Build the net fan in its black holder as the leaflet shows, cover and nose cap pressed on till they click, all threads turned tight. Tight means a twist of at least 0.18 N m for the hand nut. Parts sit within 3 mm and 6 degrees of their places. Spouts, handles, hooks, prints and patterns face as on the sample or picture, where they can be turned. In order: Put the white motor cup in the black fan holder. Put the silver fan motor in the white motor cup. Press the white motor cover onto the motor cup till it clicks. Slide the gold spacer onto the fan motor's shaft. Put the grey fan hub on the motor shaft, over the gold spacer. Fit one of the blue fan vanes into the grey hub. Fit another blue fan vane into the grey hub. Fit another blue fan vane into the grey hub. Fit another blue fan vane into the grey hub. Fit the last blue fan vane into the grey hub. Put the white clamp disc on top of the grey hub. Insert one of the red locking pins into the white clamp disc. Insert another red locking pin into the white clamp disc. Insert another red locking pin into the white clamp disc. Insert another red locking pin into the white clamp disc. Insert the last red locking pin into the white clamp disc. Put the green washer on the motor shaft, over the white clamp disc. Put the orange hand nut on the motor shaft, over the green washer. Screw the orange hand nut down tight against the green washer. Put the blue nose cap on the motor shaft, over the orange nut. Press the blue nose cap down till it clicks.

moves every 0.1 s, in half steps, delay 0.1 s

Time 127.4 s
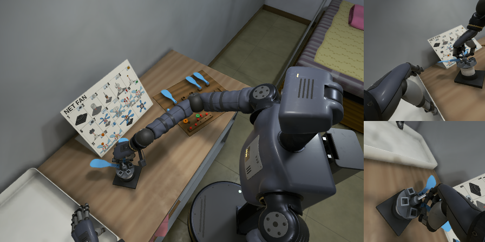C555 R443743367494600504402495481003t518534606i519558608m506545562r490542556l478542551e526704427 L427732302490582556560550438096t515512623i521394624m504394625r487393622l472396602e519700237

R490506498499462498500
R491506496500462500500e493482513
R491506496500462500500
R493506495500462500500
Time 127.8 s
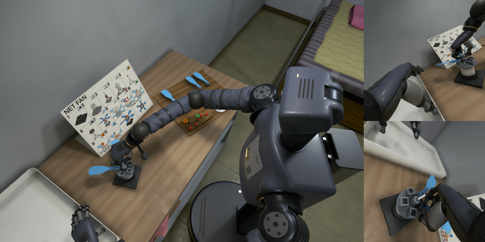C555 R441743366494600503411496455003t518534606i519558608m506545562r490542556l478542551e525701429 L427732302490582556560550438096t515512623i521394624m504394625r487393622l472396602e519700237

R493506495500460500500
R493506495499460498500
R492506493499462498500
R494506492500462500500
